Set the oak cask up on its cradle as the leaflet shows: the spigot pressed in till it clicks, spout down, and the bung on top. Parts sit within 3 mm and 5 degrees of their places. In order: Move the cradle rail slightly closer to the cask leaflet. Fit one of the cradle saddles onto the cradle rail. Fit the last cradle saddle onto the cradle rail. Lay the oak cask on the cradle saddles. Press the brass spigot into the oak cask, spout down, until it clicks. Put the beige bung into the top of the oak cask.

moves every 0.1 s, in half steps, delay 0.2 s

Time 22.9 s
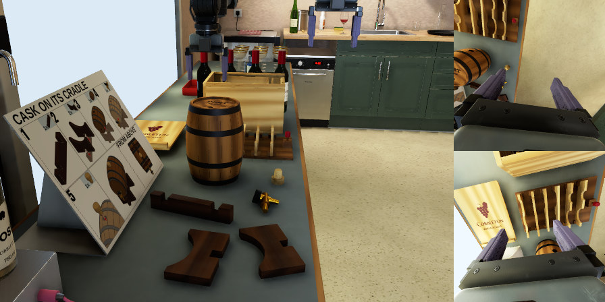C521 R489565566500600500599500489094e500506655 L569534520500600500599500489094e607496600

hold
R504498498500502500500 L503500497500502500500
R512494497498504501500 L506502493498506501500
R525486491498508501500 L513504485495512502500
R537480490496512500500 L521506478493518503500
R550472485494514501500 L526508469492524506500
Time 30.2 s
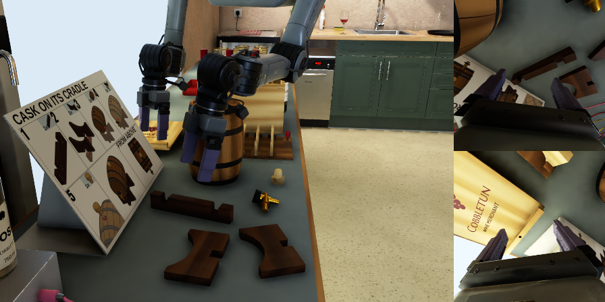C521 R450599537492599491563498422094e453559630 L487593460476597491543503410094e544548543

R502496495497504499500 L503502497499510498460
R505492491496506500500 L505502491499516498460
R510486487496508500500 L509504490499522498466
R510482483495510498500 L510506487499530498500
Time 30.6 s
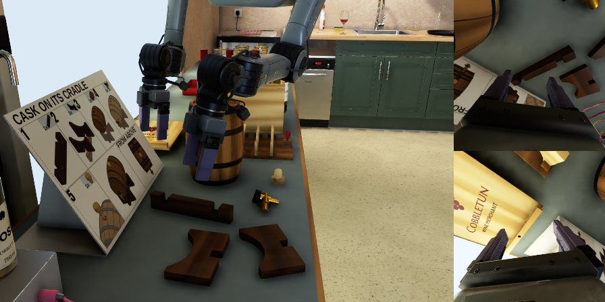C521 R451599536492599490561497421094e454559629 L487594459476597492538502408067e544548542

R510482483493514499500 L511508484500534496500
R512482482493514499500 L510506483500534496500
R509480481493512499500 L508506483498536496500
R509478481493514499500 L508506483499536498500
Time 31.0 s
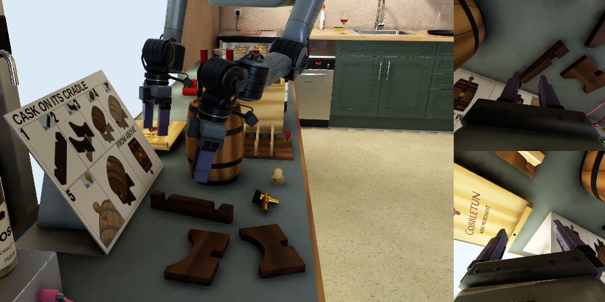C521 R453595532491599486554493416094e452558627 L489595456477597497516501401040e543545538

R510480483495514498500 L509504485499534498500
R510480483495514498500 L508504483498534496500
R510480483493514499500 L508506483498534496500
R508480483493512499500 L507506486499530498500
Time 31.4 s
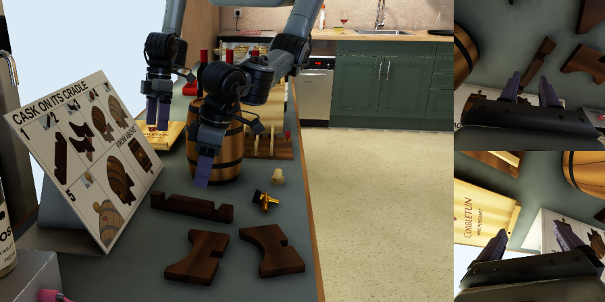C521 R455590528491598482544488411094e451558624 L491596453479598503489500401040e543541531

R505484487495508498500 L506504489499526498500
R505490491497506499500 L505502491499518498500
R504494494497506499500 L504502494499512498500
R501496497
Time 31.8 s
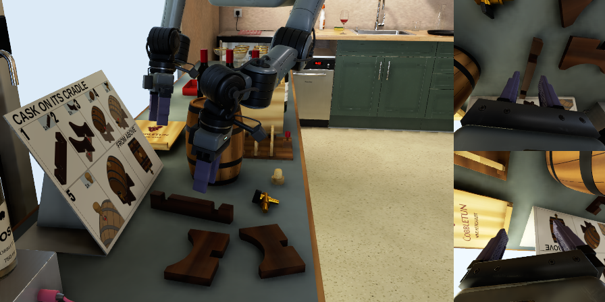C521 R457586525490597478537483409094e449557621 L493597450482598506467500406040e544536523

R500500500500500500500
hold
R500500500
L499502498
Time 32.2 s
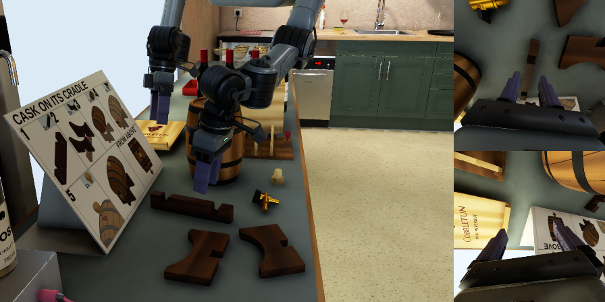C521 R457585524490597478535482408094e449557620 L493597449483598507464500407040e544535522

L497514499
L496528502
L495542504
L493550503
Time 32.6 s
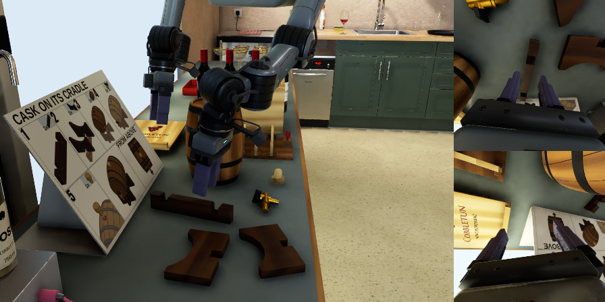C521 R457585524490597478535482408094e449557620 L492599449483598507464500407040e545535521

L492544501
L494532501498500501460
L498518501
L501508502
